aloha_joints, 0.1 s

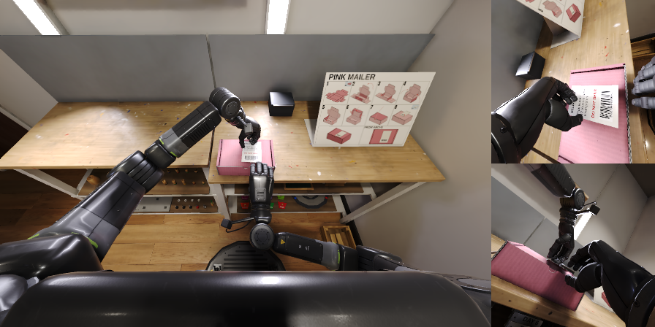R joints 14 24 -75 113 -80 -77 89, 386 -33 84, 88 -2 -47, 47 -2 88, 16, tips 15 31 124, 21 62 126, 4 62 125, -12 63 122, -27 65 109. L joints 58 13 -55 81 54 -79 -4, 515 -9 85, -8 13 -99, -55 82 15, 30, tips 15 -24 125, 21 -69 126, 4 -70 126, -12 -70 122, -28 -72 109. Torso joints 306. Base. Head 0 54. Camera 76 1 586, 56 0 -83, 0 -100 0
[1.020, 0.227, -0.965, 1.416, 0.944, -1.371, -0.075, 0.32, 0.015, -0.024, 0.125, 0.021, -0.069, 0.126, 0.004, -0.070, 0.126, -0.012, -0.070, 0.122, -0.028, -0.072, 0.109, 0.244, 0.414, -1.304, 1.975, -1.402, -1.348, 1.556, 0.17, 0.015, 0.031, 0.124, 0.021, 0.062, 0.126, 0.004, 0.062, 0.125, -0.012, 0.063, 0.122, -0.027, 0.065, 0.109, 0.306, 0.000, 0.000, 0.000, -0.002, 0.944]

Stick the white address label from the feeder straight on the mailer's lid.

[1.012, 0.223, -0.976, 1.398, 0.939, -1.370, -0.079, 0.41, 0.016, -0.025, 0.125, 0.021, -0.082, 0.127, 0.003, -0.075, 0.127, -0.012, -0.070, 0.122, -0.027, -0.071, 0.109, 0.240, 0.453, -1.292, 1.978, -1.302, -1.326, 1.559, 0.16, 0.015, 0.031, 0.124, 0.021, 0.063, 0.126, 0.004, 0.062, 0.125, -0.012, 0.063, 0.122, -0.027, 0.065, 0.109, 0.306, 0.000, 0.000, 0.000, -0.001, 0.944]
